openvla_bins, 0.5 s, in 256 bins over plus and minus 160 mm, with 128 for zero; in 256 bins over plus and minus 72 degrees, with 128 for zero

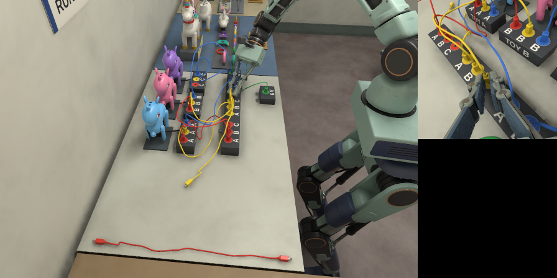R 96 -187 1154, -42 91 5, -83 -40 40, 11. Base. Camera 749, 1 -72 -70

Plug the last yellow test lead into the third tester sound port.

128 131 132 128 128 128 0 128 128 128
